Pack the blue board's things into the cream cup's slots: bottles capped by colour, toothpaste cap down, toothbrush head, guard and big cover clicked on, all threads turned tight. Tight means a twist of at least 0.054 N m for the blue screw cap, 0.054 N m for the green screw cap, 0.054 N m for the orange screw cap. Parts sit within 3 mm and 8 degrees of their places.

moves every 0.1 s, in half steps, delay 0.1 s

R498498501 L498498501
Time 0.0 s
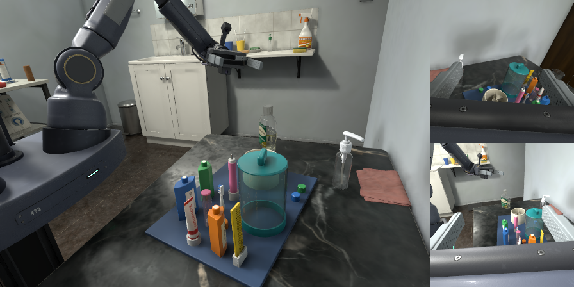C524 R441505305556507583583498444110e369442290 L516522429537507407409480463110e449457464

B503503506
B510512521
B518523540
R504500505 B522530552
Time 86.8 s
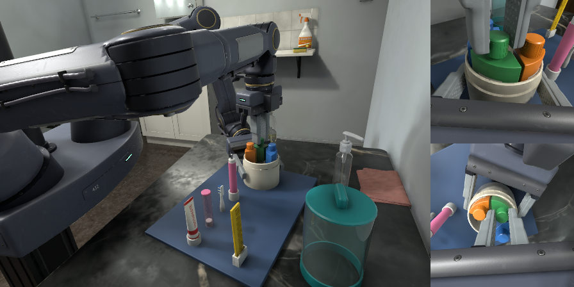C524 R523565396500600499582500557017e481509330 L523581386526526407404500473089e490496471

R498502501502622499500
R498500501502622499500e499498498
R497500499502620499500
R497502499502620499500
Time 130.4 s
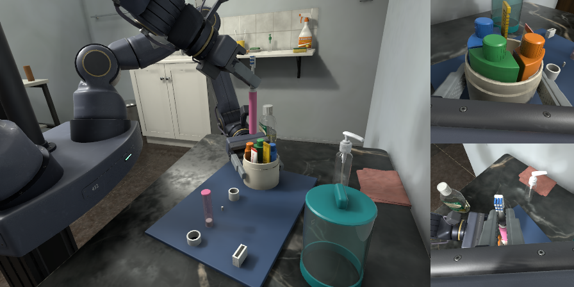C524 R520526387569563535545500411010e438448314 L523581386526526407404500473089e490496471

R517528525501454497500e554556453
R513548514501470497500e553550471
R504560505500486500500
R496554502
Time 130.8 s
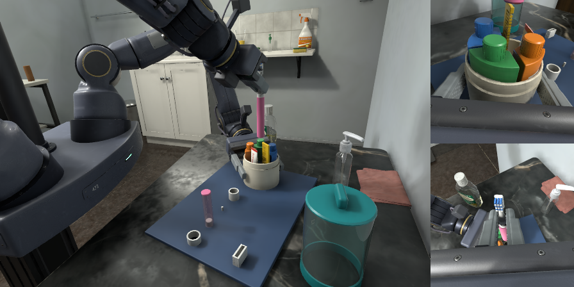C524 R523533391558562553567500426010e446456307 L523581386526526407404500473089e490496471

R496528500
hold
R497500499
R497500499
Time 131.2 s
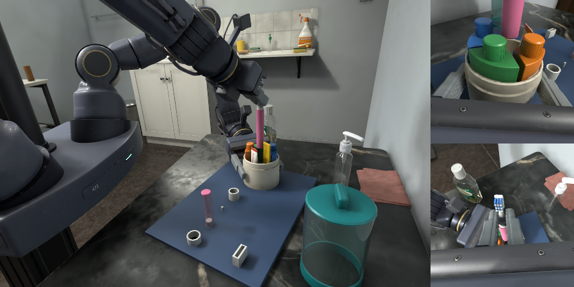C524 R523538391557563553568500426010e450458308 L523581386526526407404500473089e490496471

hold
hold
R497508499501500497500
R497518499505500496500
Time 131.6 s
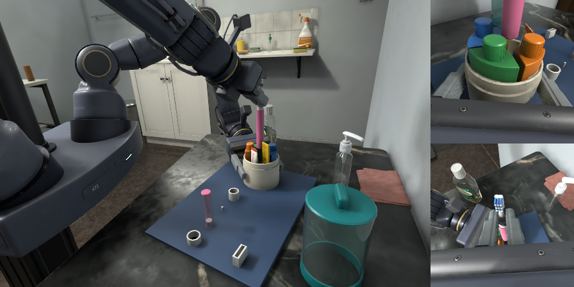C524 R523538391558563552568500426010e450458308 L523581386526526407404500473089e490496471

R499528498
R499532498
R498534501
R497534499
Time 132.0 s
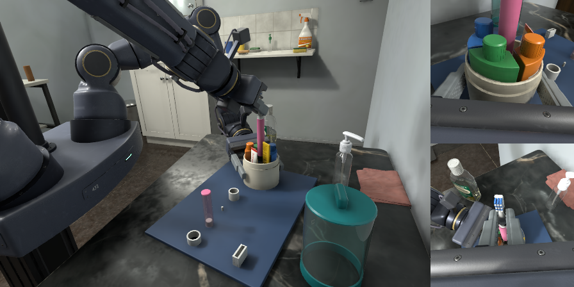C524 R523545391558561554567500426010e455467302 L523581386526526407404500473089e490496471

R497532499
R497526499
hold
hold
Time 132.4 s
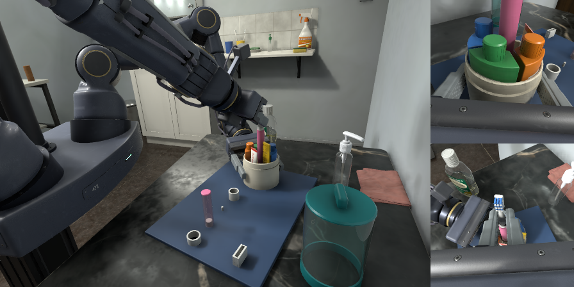C524 R523551391558561554567500426010e459475298 L523581386526526407404500473089e490496471

R498498501
hold
hold
hold
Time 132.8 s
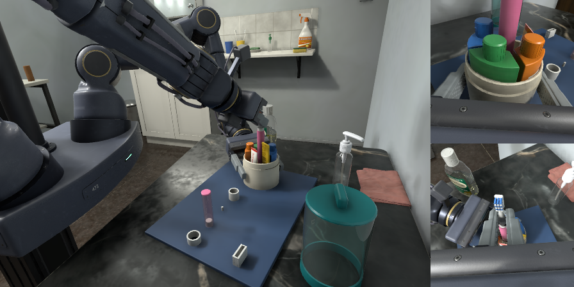C524 R523551391558561554567500426010e459476298 L523581386526526407404500473089e490496471

R497518499
R497538499
R497548499
R499542498
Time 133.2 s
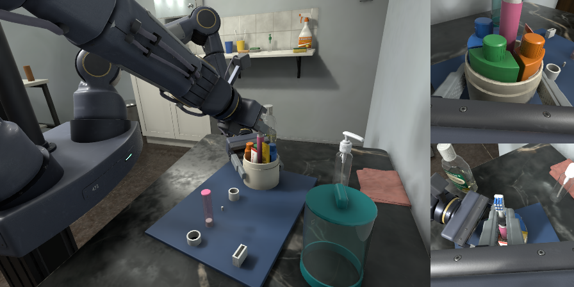C524 R523556391558561554567500426010e461480297 L523581386526526407404500473089e490496471

R497526499
R498508501
hold
hold
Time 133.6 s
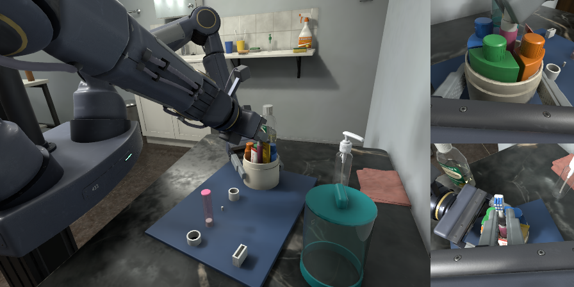C524 R523560391559560554568500426010e464487295 L523581386526526407404500473089e490496471

R499502498501500502524
hold
R497502499
hold
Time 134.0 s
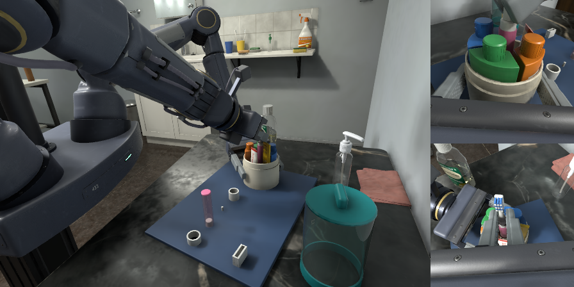C524 R523560391558561554568500426010e464487295 L523581386526526407404500473089e490496471

hold
hold
hold
hold
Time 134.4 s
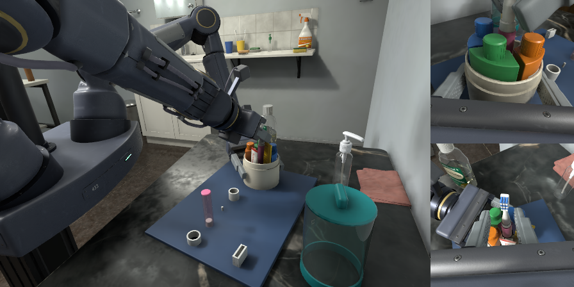C524 R523560392558560554568501427033e464487295 L523581386526526407404500473089e490496471

R499500492
R480482474
R458464453
R435464430
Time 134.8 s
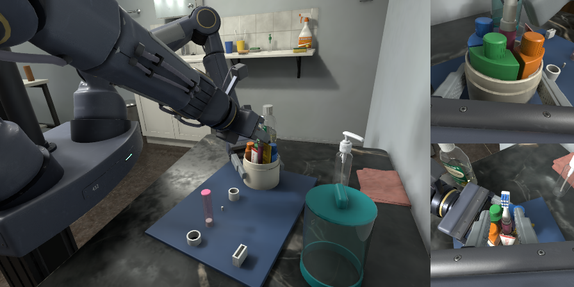C524 R520558389558561554568501427034e463486294 L523581386526525407404500474089e490496471

R421484419498502501500
R412504407496504502500
R411514406497504503500
R410520404499504503500
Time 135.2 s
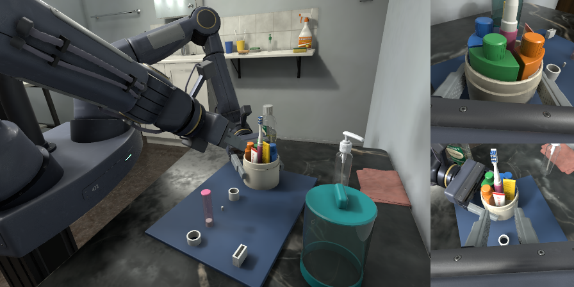C524 R505556371559562552566500425034e447479281 L523581386526525407404500473089e490496471

R409522402499504503500
R409522402499504503500
R421524412496504502500
R457538447
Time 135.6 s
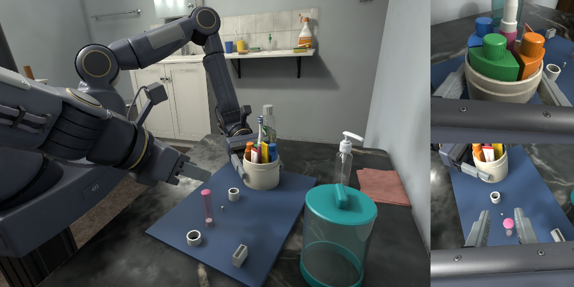C524 R487560351559563550564501423034e423479267 L523581386526526407404500473089e490496471

R496548486
R511536506
R505516507
hold
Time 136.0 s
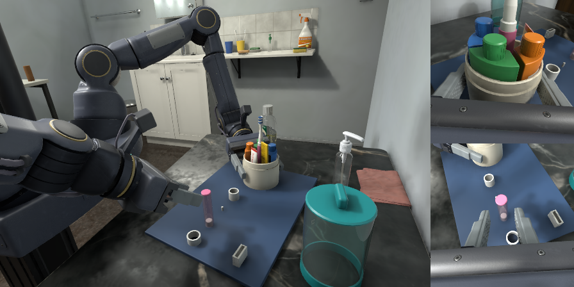C524 R485568347559564549564500423034e417488261 L523581386525526407404500474089e490496471

hold
R513510510
R526524519
R533532527501502502500
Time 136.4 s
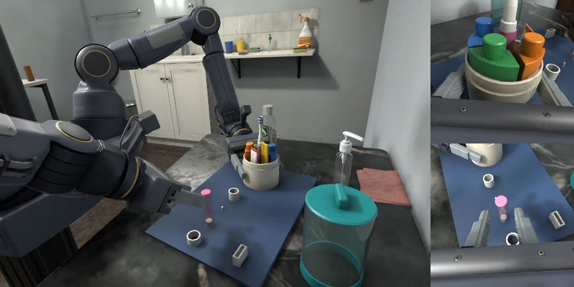C524 R486570349560564549563500423034e420490261 L523581386526526407404500473089e490496471

R528530525
R516518517
R505506507
hold
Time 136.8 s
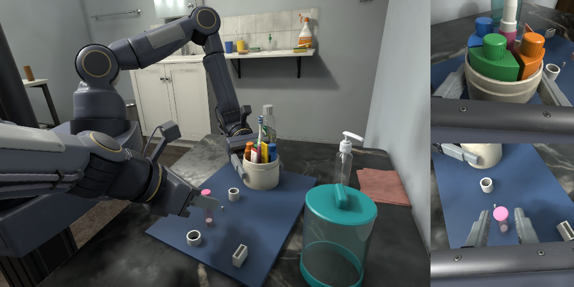C524 R491575353559564548563501422034e430498262 L523581386525526407404500474089e490496471

hold
R497498499500500500475
hold
hold
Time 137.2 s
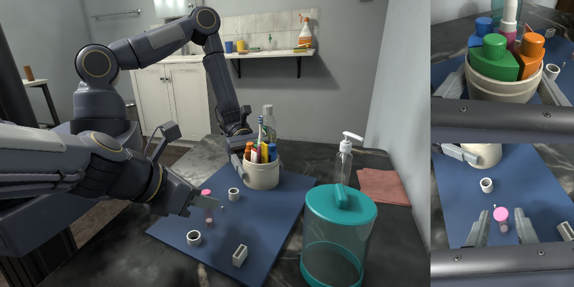C524 R491575353559564548563501422034e430498262 L523581386526526407404500474089e490496471

hold
hold
hold
R500492500
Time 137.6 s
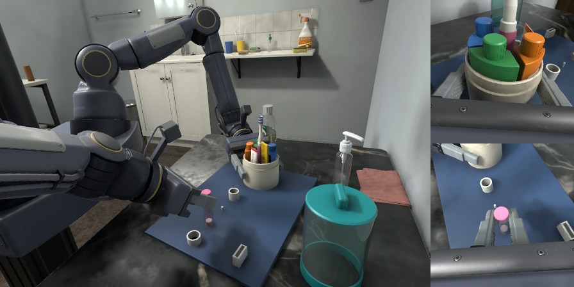C524 R491575353559564548563501422018e430498262 L523581386526526407404500474089e490496471

R501458502
R505422507
R520406526499502498500
R538408547499504498500
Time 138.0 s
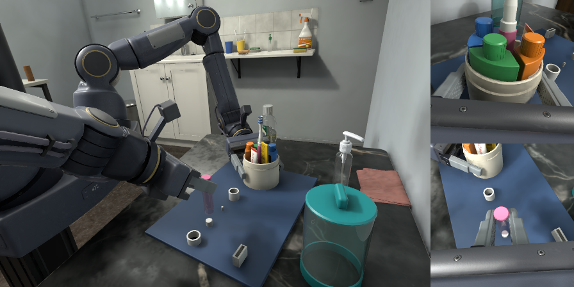C524 R492564354559565548562501422018e429488265 L523581386526526407404500473089e490496471

R550416561500504500500
R555420567500504500500
R559420570500506500500
R559420570499506498500
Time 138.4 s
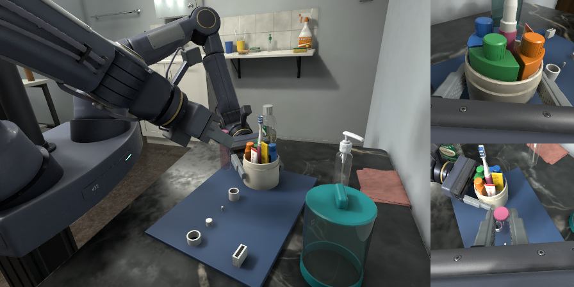C524 R503547367561565546560500420018e435467281 L523581386526526407404500474089e490496471

R558420569499506498500
R556422569502506499500e515456579
R557420571502506499500e522478560
R553430566500506500500
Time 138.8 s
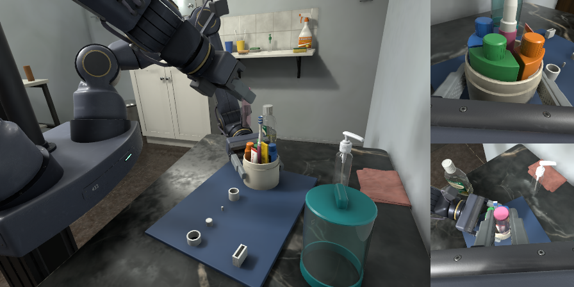C524 R516531381563564543556500417018e438454300 L523581386526525407404500474089e490496471

R539474550
R524522531
R512532512
hold
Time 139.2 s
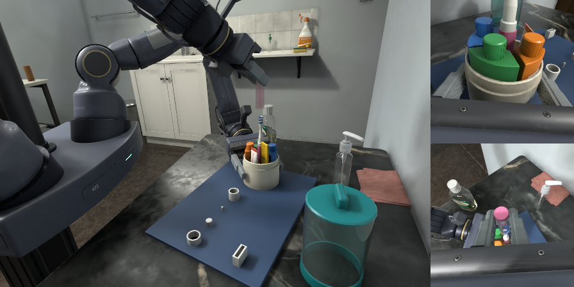C524 R523528391564564542555500416018e445455308 L523581386525525407404500474089e490496471

hold
hold
R496508500
R495516498
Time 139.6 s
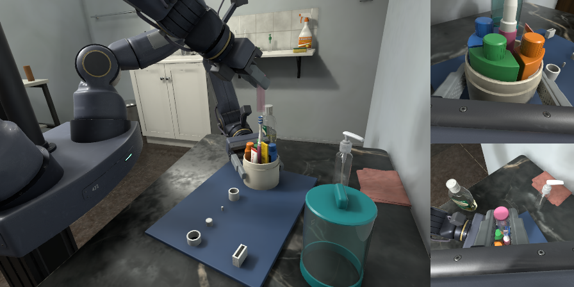C524 R524529391564564542555500416018e447456308 L523581386526525407404500474089e490496471

R497524497
R497524499
R497518499
hold
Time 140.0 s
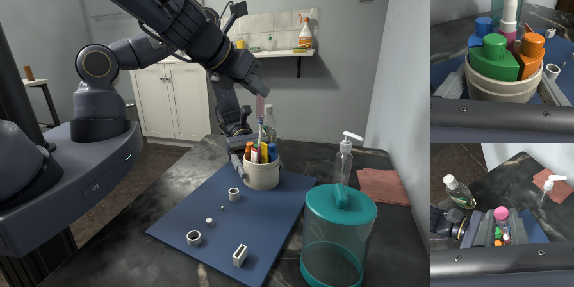C524 R523534391564564542555500416018e449457308 L523581386526525407404500474089e490496471

hold
hold
R497518499
R497538499
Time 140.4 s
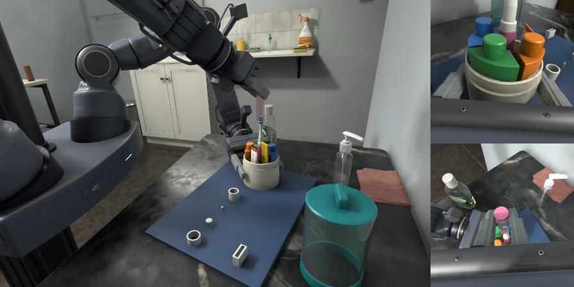C524 R523534391564564542555500416018e449458308 L523581386526525407404500474089e490496471

R497548499
R497548499
R497548499
R497546499
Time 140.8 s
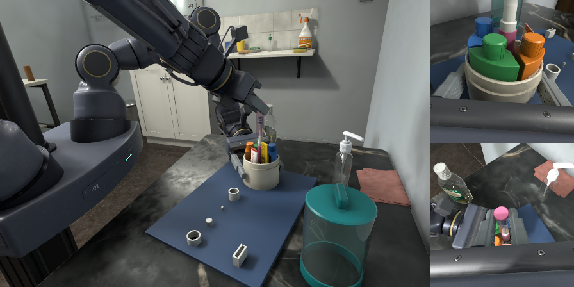C524 R523545390564564542555500416018e455464307 L523581386526525407404500474089e490496471

R497536499
R497528499
R497526499
R497534497
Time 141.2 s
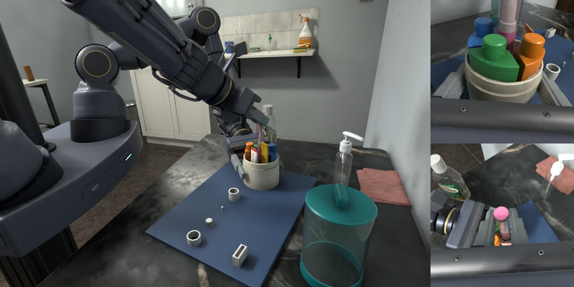C524 R523550391565563542555500416018e460471305 L523581386526526407404500474089e490496471

R497532497500502504500
hold
hold
R497516497
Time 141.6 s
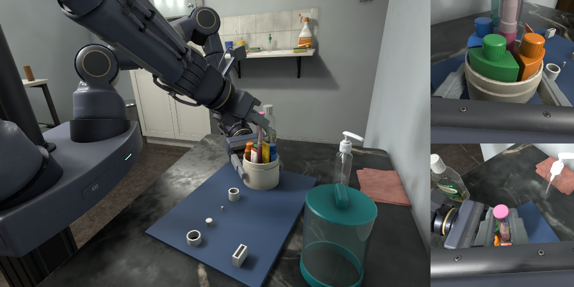C524 R523551391566562543554500416018e461474303 L523582386526526407404500474089e490496471

R497506497
R497492497
R495482498
R496480500
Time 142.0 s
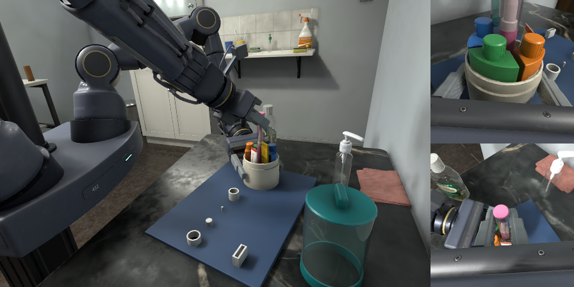C524 R523550391565563542554501416018e460472304 L523581386526526407404500473089e490496471

hold
hold
hold
hold
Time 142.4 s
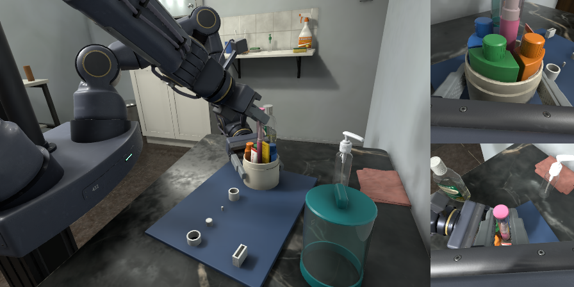C524 R523549391565564542554500416018e459469305 L523581386526526407404500473089e490496471

hold
R495500498
hold
hold
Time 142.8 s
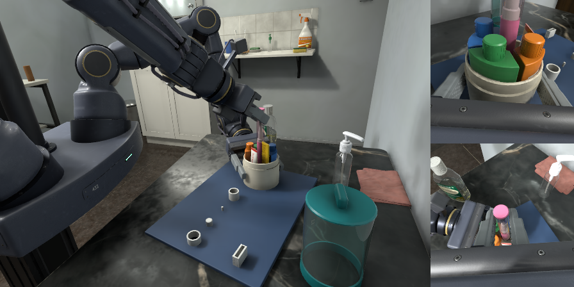C524 R523548390565563542554500416018e459469305 L523581386526526407404500473089e490496471

hold
R496510500
R496518500
R496516500
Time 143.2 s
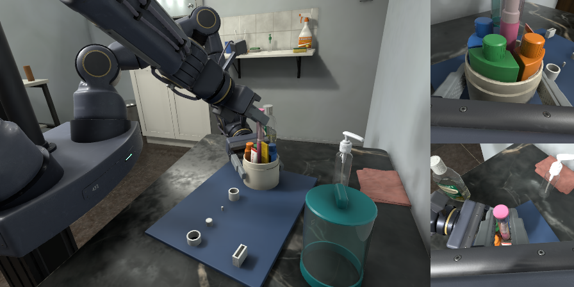C524 R523550391565563542554500416018e459470305 L523581386526526407404500473089e490496471

hold
hold
hold
R497500499499500503540
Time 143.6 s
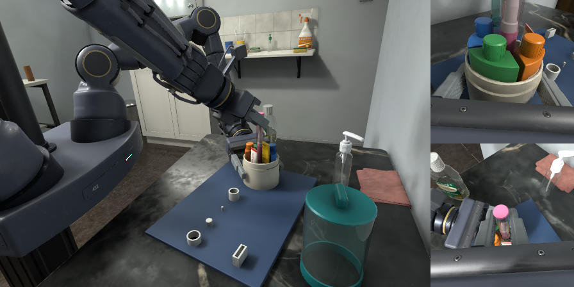C524 R523551391565563542554500416018e460472305 L523581386526526407404500473089e490496471

hold
hold
hold
hold
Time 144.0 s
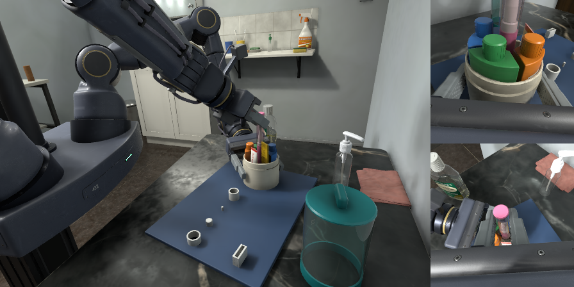C524 R523551391565564542554500416021e460472305 L523581386526526407404500473089e490496471

hold
R497498499
hold
R485486491
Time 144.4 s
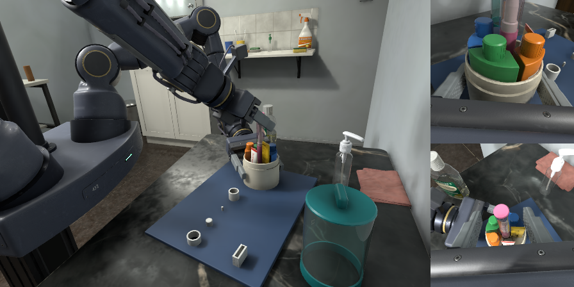C524 R523551391564564542554500416058e460471305 L523581386526526407404500474089e490496471

R464464477
R459456446500510500500
R478466409501528497500
R504482378501544497500
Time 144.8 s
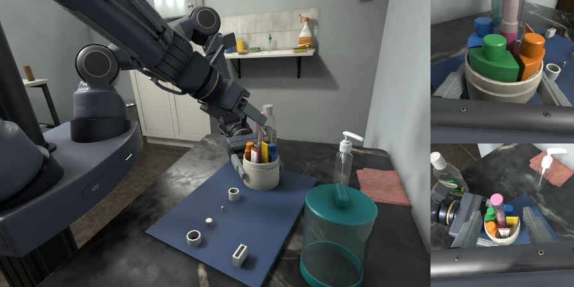C524 R517545383566564538550500413058e453465302 L523581386526526407404500473089e490496471

R520492365500554496500
R528498359498560496500
R529502356498562496500
R527502357498560496500
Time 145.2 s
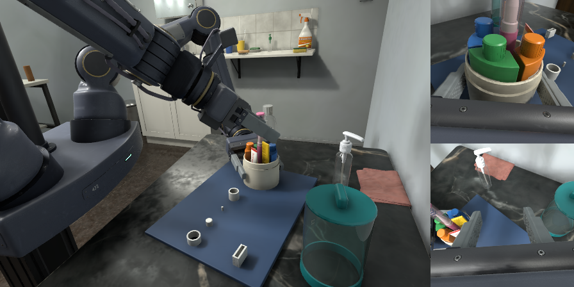C524 R522544355578562510513500401058e444462295 L523581386526526407404500473089e490496471

R527504355498560496500
R534512383498548496500
R546528421499528498500
R542530460499512498500
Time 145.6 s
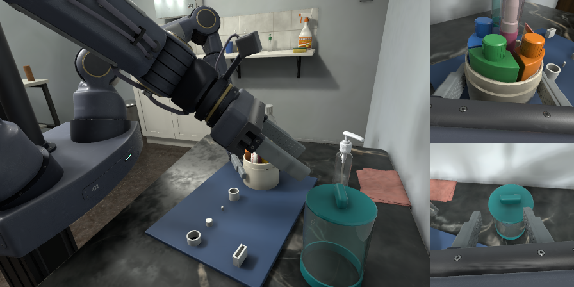C524 R529546329577560480476499403058e442463292 L523581386526526407404500473089e490496471

R521516484
R504502498
R498498501500500500500
hold
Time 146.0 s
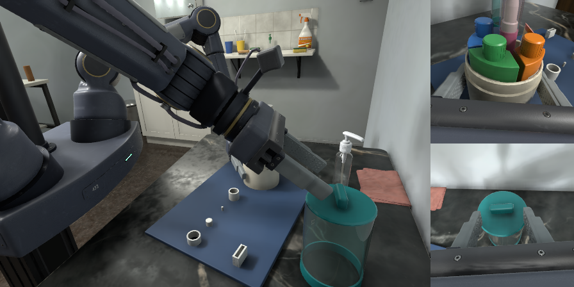C524 R533549325577560478473499404058e446467291 L523581386526526407404500473089e490496471

hold
R512508497
R525518493501502497500
R534524492
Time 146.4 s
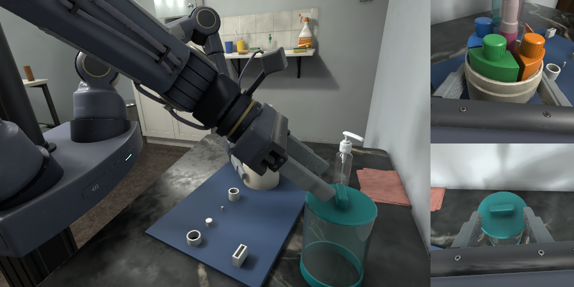C524 R535550325577560478473499404058e447467291 L523581386526526407404500473089e490496471

R530520494
R518512497
hold
hold
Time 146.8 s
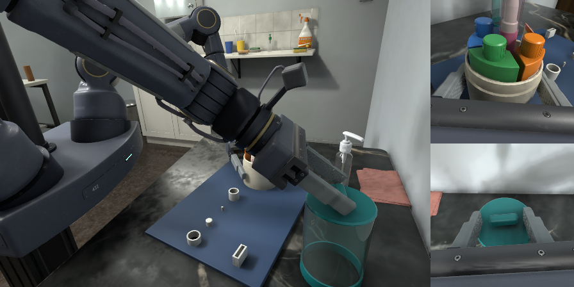C524 R541554324577560478472500404058e452472291 L523581386526526407404500473089e490496471

hold
R497498499500500500470
hold
hold
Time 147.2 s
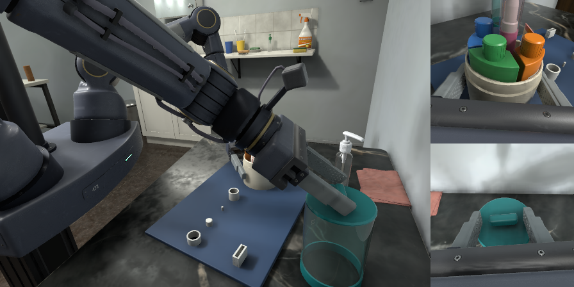C524 R540554324577560478472500404058e452473291 L523581386526526407404500473089e490496471

hold
hold
hold
R498478501
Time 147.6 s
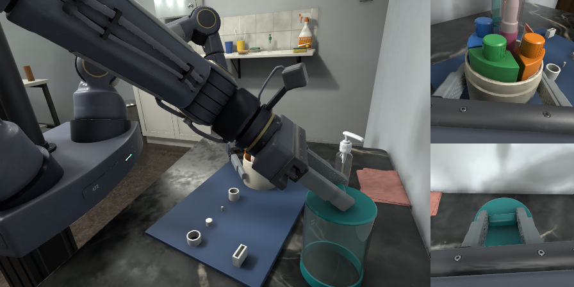C524 R540554324577560478472500404039e452473291 L523581386526526407404500473089e490496471

R498442501
R496410515501496497500e463452510
R489404540501492497500e461450515
R481412563500486500500e468454521
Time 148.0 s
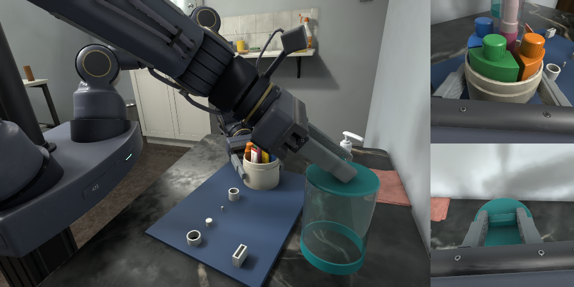C524 R540542326578559479474500403039e447466292 L523581386526526407404500473089e490496471

R480422579500482500500
R477426588500480500500
R476428591500480500500
R475428589500482500500
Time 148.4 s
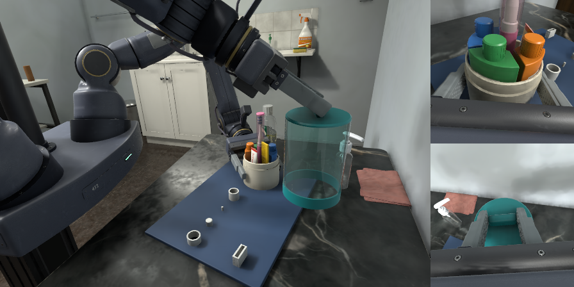C524 R536526342580560489486500401039e441457297 L523581386526526407404500473089e490496471

R476426591499480498500
R477428588499480498500
R475426589500480500500
R475428589500480500500e499492518
